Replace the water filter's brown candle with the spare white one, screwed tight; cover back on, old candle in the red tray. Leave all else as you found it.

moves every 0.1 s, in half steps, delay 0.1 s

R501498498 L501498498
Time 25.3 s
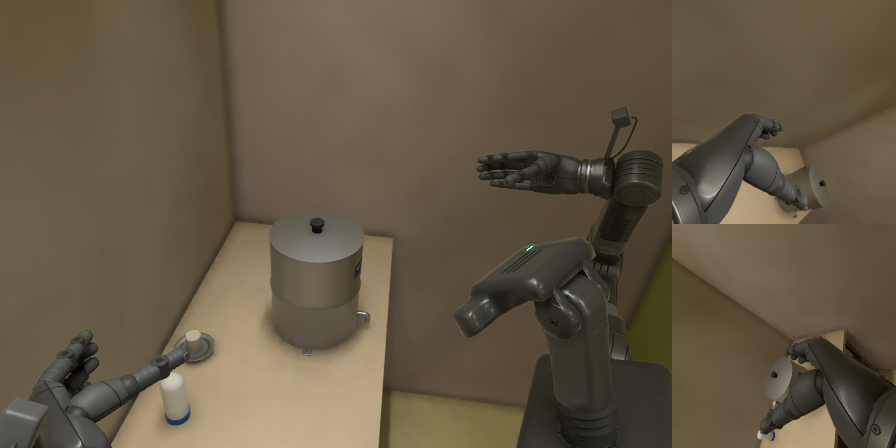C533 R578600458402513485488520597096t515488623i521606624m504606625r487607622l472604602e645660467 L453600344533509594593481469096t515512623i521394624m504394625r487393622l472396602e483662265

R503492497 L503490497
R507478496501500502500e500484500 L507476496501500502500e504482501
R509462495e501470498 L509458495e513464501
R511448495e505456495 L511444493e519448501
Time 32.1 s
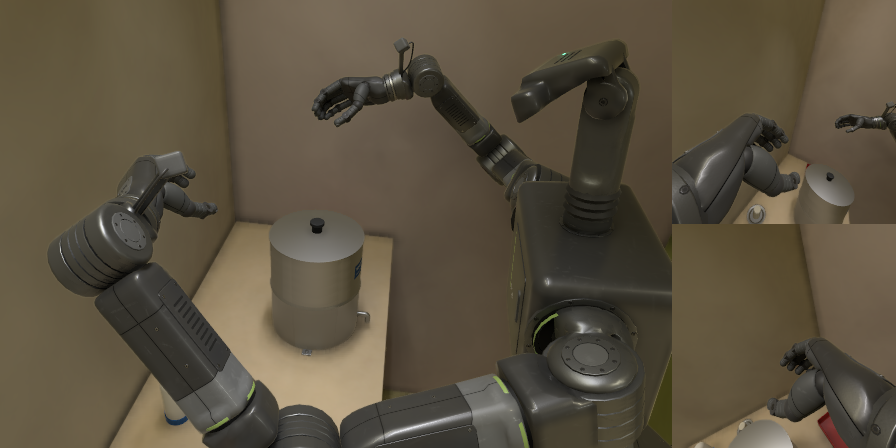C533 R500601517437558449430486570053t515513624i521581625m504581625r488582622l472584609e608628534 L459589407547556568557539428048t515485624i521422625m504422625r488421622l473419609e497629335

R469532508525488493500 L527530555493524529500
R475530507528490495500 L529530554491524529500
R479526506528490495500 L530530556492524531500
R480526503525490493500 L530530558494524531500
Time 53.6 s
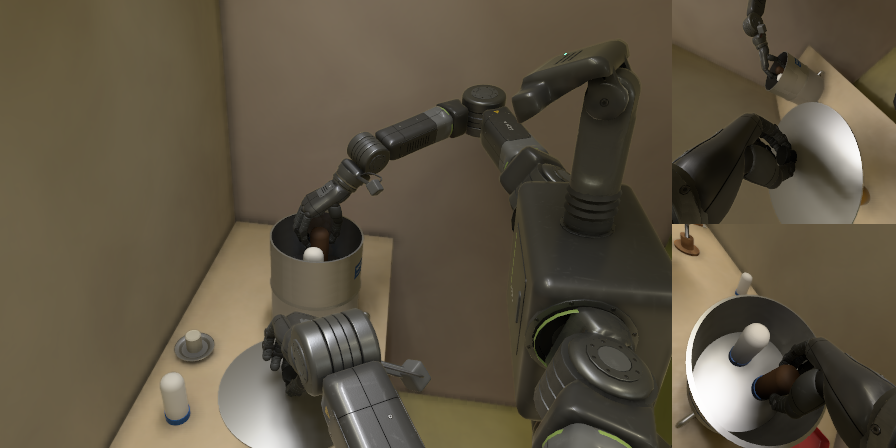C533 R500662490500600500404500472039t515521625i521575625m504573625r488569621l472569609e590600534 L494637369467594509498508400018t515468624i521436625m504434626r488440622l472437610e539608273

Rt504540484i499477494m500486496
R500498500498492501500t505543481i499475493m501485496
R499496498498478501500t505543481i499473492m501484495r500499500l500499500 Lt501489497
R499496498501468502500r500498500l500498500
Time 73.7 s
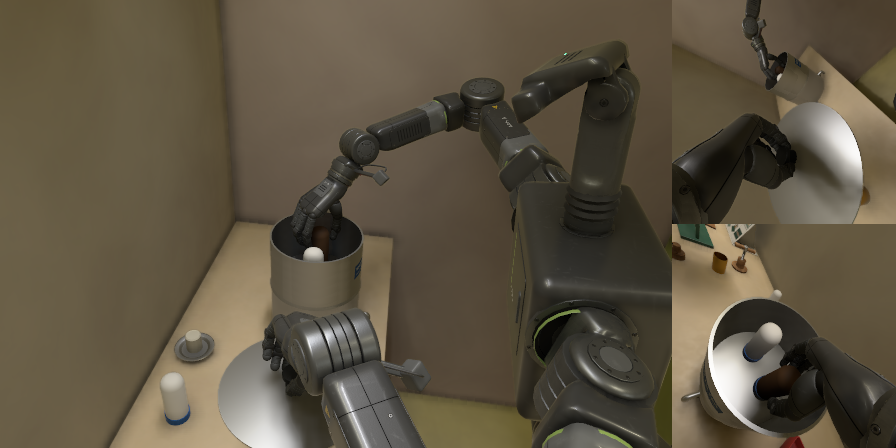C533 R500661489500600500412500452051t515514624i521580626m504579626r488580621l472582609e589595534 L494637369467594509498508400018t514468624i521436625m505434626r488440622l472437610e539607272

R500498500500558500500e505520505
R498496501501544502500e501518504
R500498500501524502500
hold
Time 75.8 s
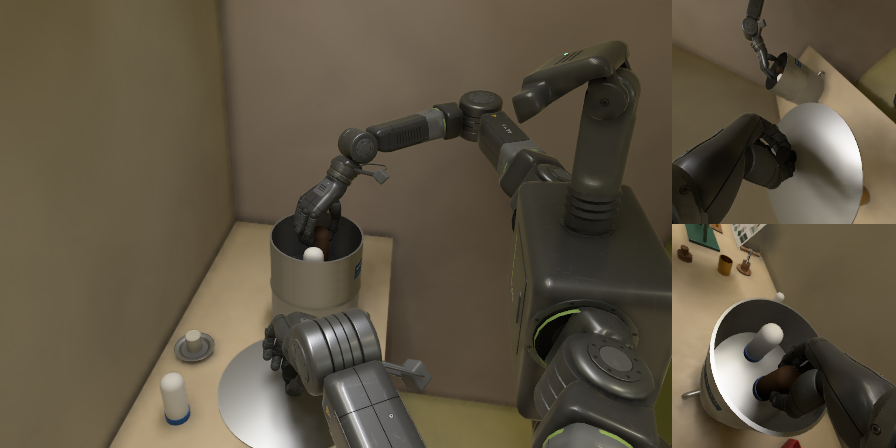C533 R500662489500600500432500427035t516523624i522572626m503572626r488566621l472567609e587606535 L494637369467594509498508400018t514468624i521436625m503434625r488440622l472437610e539608273

R504498499501400502500t502535487i498478494m501487496
R504498499501394502500
R502498499501392502500t502533488i499479494
R502498499502390499500t503537485i500476492m502486495e405500462
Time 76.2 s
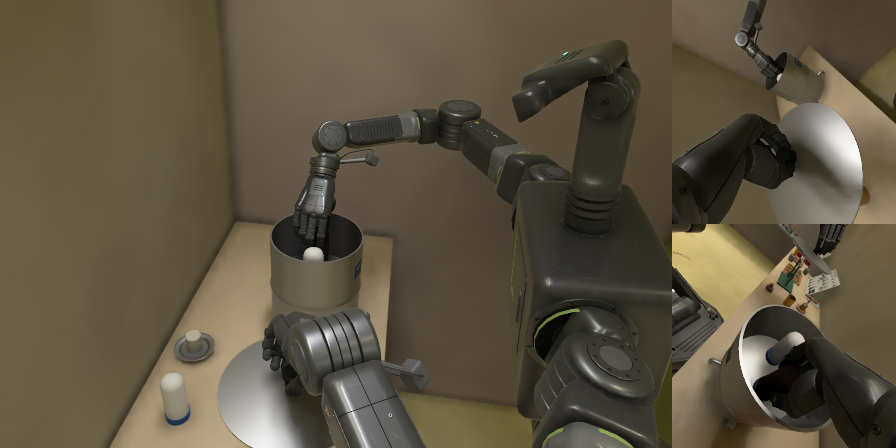C533 R500662490499600499496499400035t516522624i520572626m503572626r488566621l472567609e572609531 L493637369467594509498508400018t514468624i521436625m503434625r488440622l472437610e539607273

R502498499502392499500t504542482i500474491m502485495
R502498499502392499500t504544481i499473491e412486451
R502498499502394501500t504544480
R502496499502392501500i498474491m500484494e431486450
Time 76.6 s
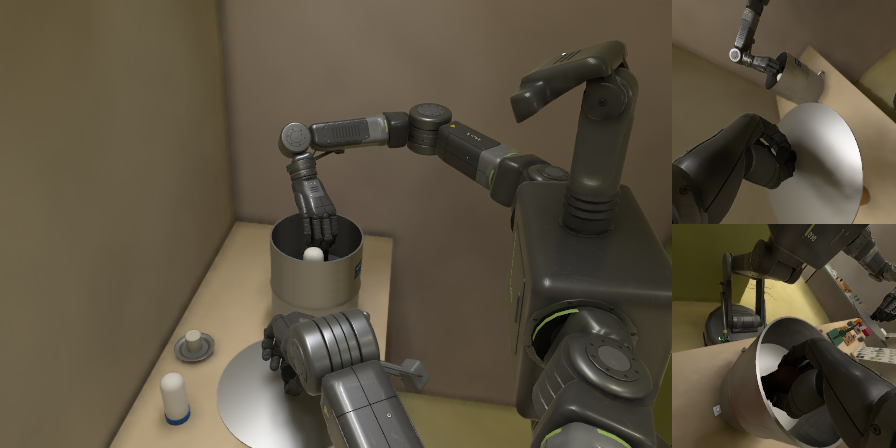C533 R500662490499600499564500423034t516522624i522571625m504572626r488566621l472567609e556607522 L493637369467594509498508400018t514468624i521436625m503434625r488440622l472437610e539607272

R502498499502392501500e439476452
R502498499504392499500e450456451
R502496499504390501500e462452459
R502494499502404501500e475454468
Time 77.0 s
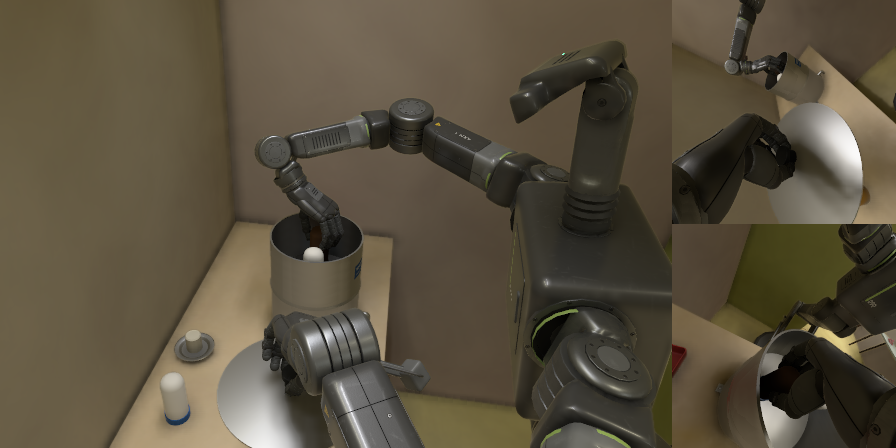C533 R500661490499600499599501487034t517522624i521571625m503571625r488566621l472567609e545601513 L493637369467594509498508400018t514468624i521436625m503434625r488440622l472437610e539607272

R504488501502428499500 Lt500489497m501503499
R504484501502458499500e495476489
R504484501502480501500e498482494
hold
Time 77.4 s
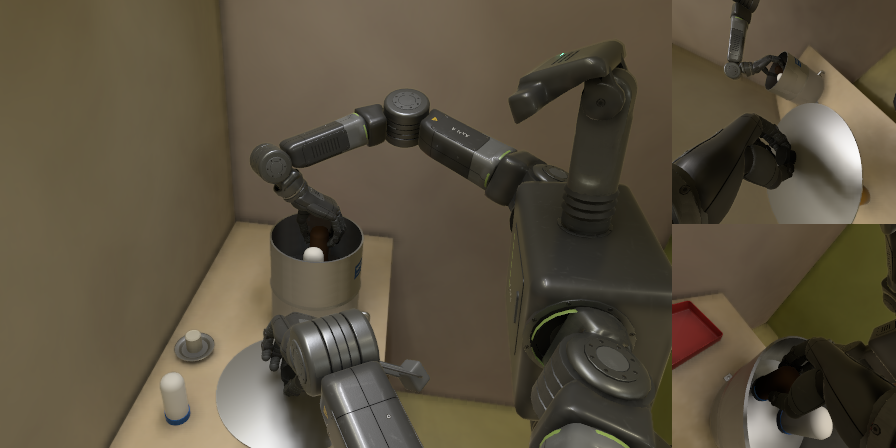C533 R499661490500600499598500522034t518522624i521571625m503571625r488566621l472567609e544596510 L493637369467594509498508400018t513468624i521436625m504434625r488440622l472437610e539607272

hold
hold
R504492501t500534488i499480494m502489497
R504496501t499512498i500493499m501496499
R504498501t500499500i500501500m499500500r500501500l500501500 Lt502489497
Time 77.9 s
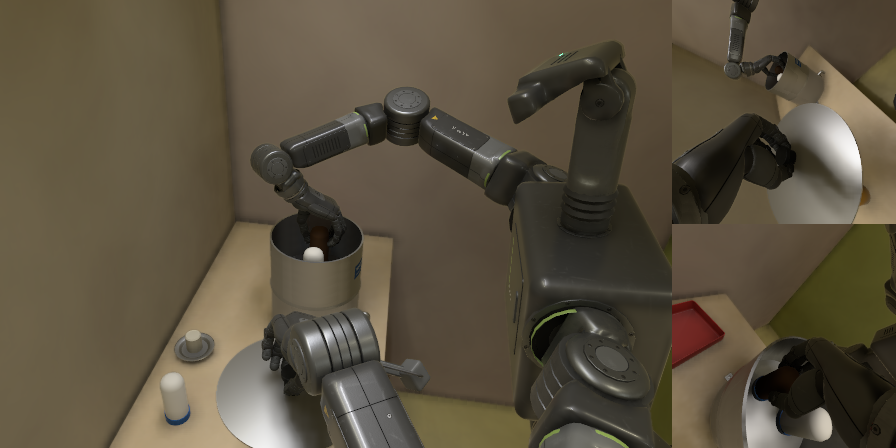C533 R499661490500600499597500523035t518522624i521571625m504571626r488566621l472567609e544596510 L493637369467594509498508400018t513468624i521436625m504434625r488440622l472437610e539607272

Ri500501500m499501500r500502500l500502500
R501498502502506501500t500500499i500502500m500502500r500503500l500503500
R501498502502514501500t499500500i500503500m500503500r500503500l500503500
R501498502500526500500t499496500i500505500m500506500r500507500l500507500
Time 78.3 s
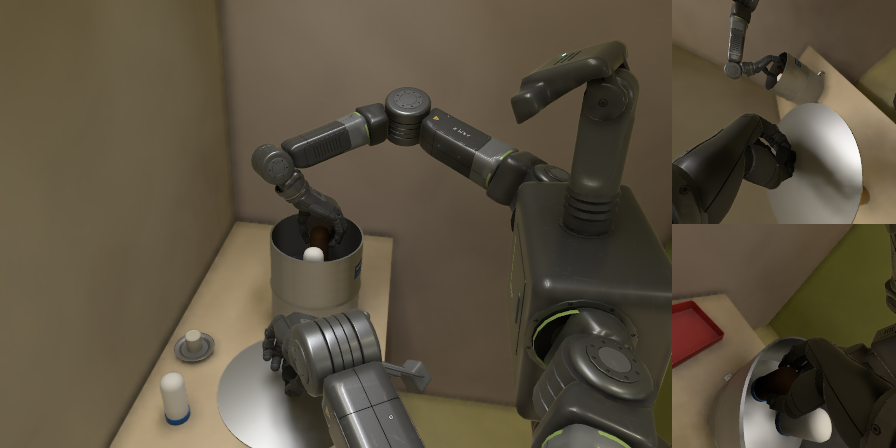C533 R500661490500600499598500520040t518518624i521573626m503573626r488568621l473569609e544597510 L494637369467594509498509400018t513468624i521436625m504434625r488440622l472437610e539607272

R503498503500540500500t498491500i500508500m500509500r500511500l500512500
R505498503500570500500t498494500i500505500m501505500e512506513
R505498503501598502500t498499500i500501500
R505498503500614500500r500502500
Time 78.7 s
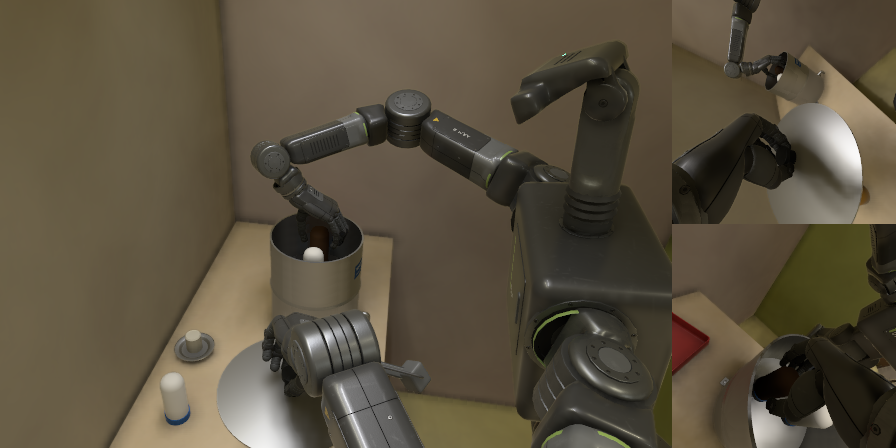C533 R500661490500600500599500484054t516512625i521580626m503580626r488579621l473581609e546598513 L493637369467594509498509400018t513468624i521436625m504434625r488440622l472437610e539607272

R504500501500616500500t499502500e556510547 Lt503489497m500503499
R504498499498616501500
R504496499498616501500e579498553
R504498499498618501500
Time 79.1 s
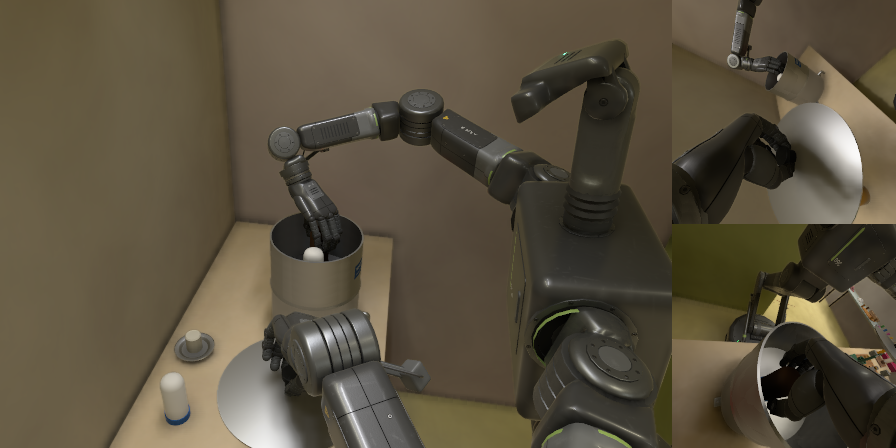C533 R500661490500600500556500417052t515514625i521579626m504580626r488580621l473582609e559600523 L493637369467594509498509400018t514468624i521436625m504434625r488440622l472437610e539607272

R503496497500616500500e596496549
R503496497501616502500
R503498497501614502500e594494535
R503498497499604502500
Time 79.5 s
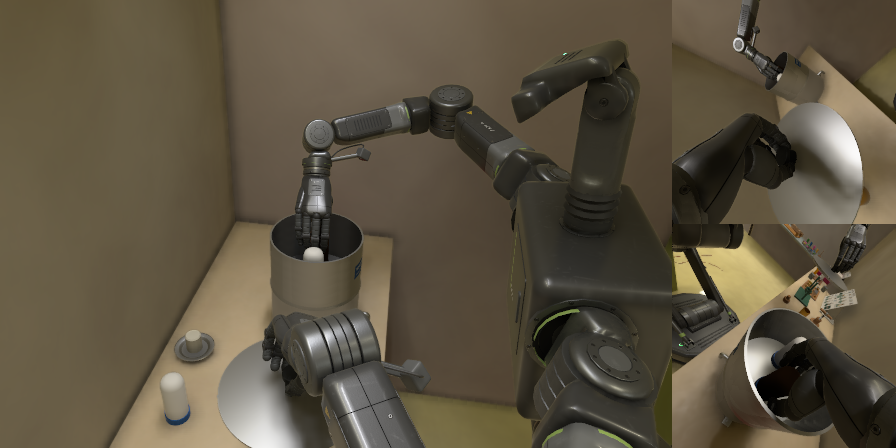C533 R500661490500600500478500402051t515514625i521579626m504580626r488580621l473582609e578599532 L494637369467594509498508400018t514468624i521436625m504434625r488440622l472437610e539607272

R501498496498594501500
R501498496500584500500e547482506
R499498498500578500500
R501496498500574500500e523490502
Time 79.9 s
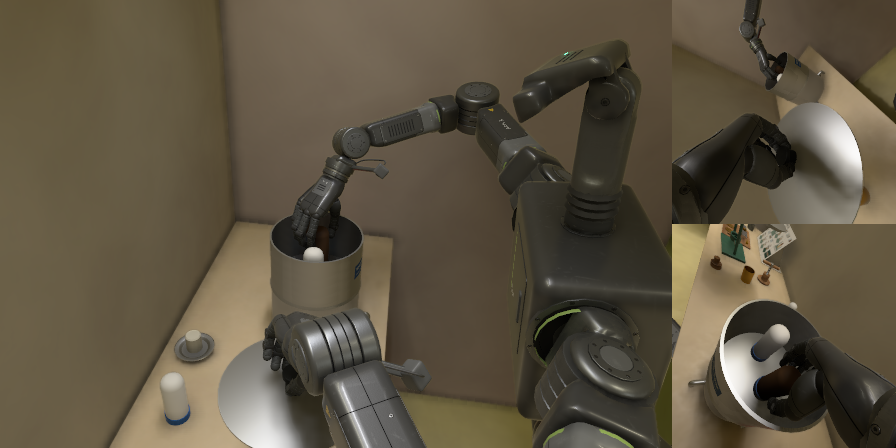C533 R500662489500600500424500435051t515514625i521579626m504580626r488580621l473582609e588596534 L494637369467594509498508400018t514468624i521436625m504434625r488440622l472437610e539608273

R501496498498568501500e516508504
R499496498499560502500e507518504
R498500501500548500500e497524505
R498498501500530500500
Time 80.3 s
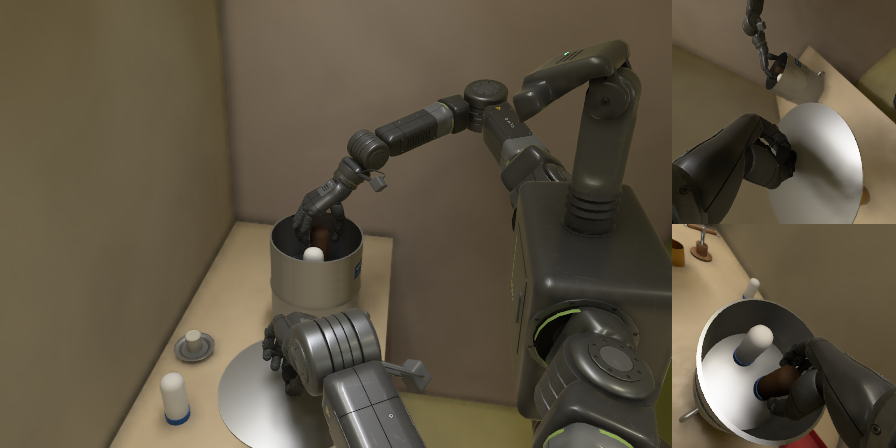C533 R500661489499600499403499474051t515514625i521579626m504580626r488580621l473582609e590599534 L494637369467594509498508400018t514468624i521436625m504434625r488440622l472437610e539607273

hold
hold
hold
R502498499500508500500t500503500i500497500m500496500r500497500l500498500
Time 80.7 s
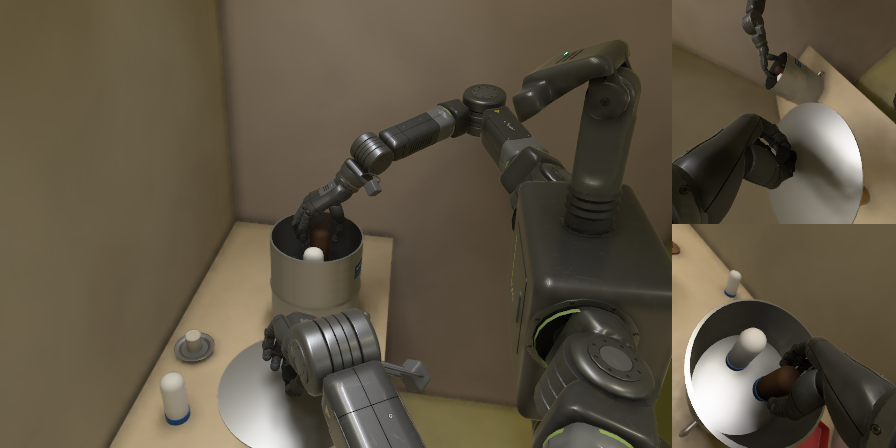C533 R500661489499600499401499483051t515514625i521579626m504580626r488580621l473582609e590600534 L494637369467594509498508400018t514468624i521436625m504434625r488440622l472437610e539607273

R502498499500516500500t500505500i500495500m500494500r500495500l500496500
R501498498500516500500t500505500i500494500m500494500l500496500
R502500499500510500500t500505500i500494500m500494500r500495500l500496500
R500500500500502500500t500504500i500494500m500499500r500495500l500496500
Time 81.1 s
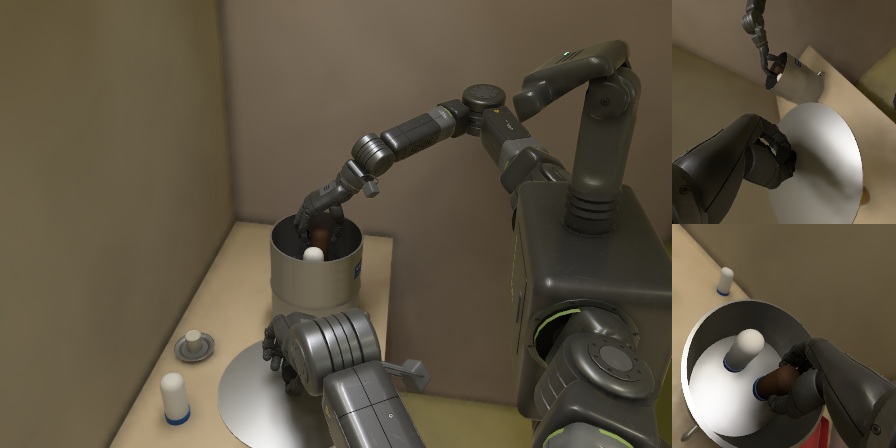C533 R500661489499600500400499492041t515518625i521574626m504575626r488575621l473578609e589600534 L494637369467594509498508400018t514468624i521436625m504434625r488440622l472437610e539607272

R502498499500494500500t500504500i500499500r500495500l500496500
R504498501500480500500t500508499i499494499m500496499r500494500l500494500
R504498501500464500500t502525493i499485496m500490497l500494500
R502498501500446500500t503540484i499475492m501485495
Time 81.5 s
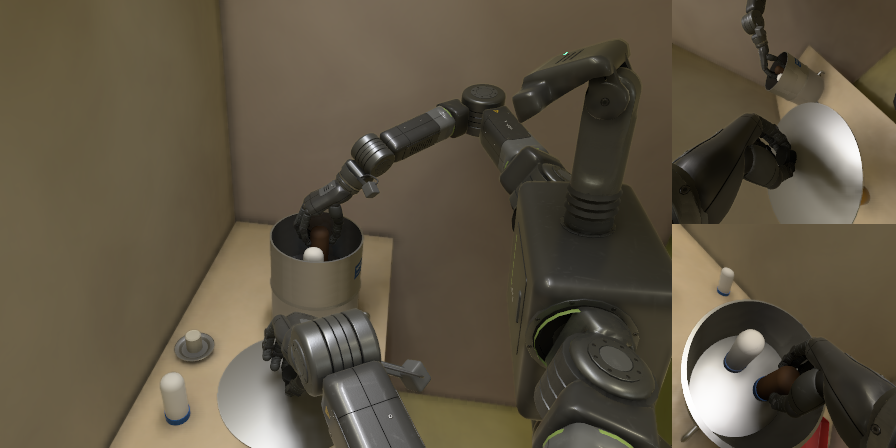C533 R500661489499600499401499483037t516522625i521573626m503574626r488568621l473571609e590600535 L494637369467594509498508400018t514468624i521436625m504434625r488440622l472437610e539607272

R502498501500432500500t504543481i499472491m501484495
R502498501500424500500t504543480i499471490m501483494r500498500l500498500e489516499
R502498499501416502500l500498500e477530498
R502498499501412502500t503543480
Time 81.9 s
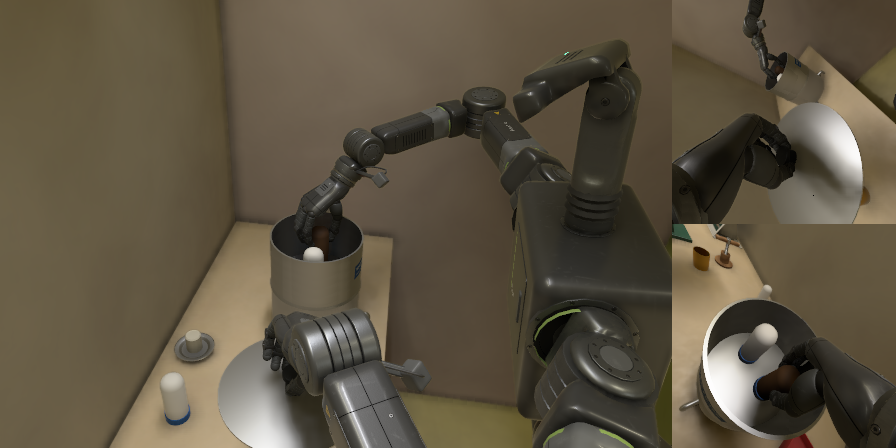C533 R500661489500600500419500441034t517524624i521573626m503573626r488566621l473568609e589604535 L494637369467594509498508400018t514468624i521436625m504434625r488440622l472437610e539607273

R502498501501404502500
R502498499502398499500
R502498499500394500500
R502498499500392500500
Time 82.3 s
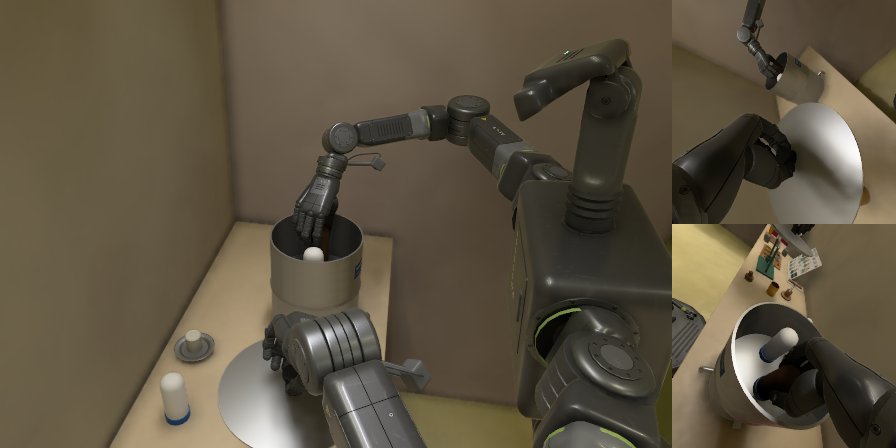C533 R500661490500600500474500404034t517524624i520573626m503573625r488565621l473567609e576607532 L494637369467594509498508400018t514468624i521436625m504434625r488440622l472437610e539607272

R502498499501390502500
R502498499502392501500e407496455
R502498499502392501500e414484451
R502498499502392499500t502543480m502483495 Lt501489497m500502499
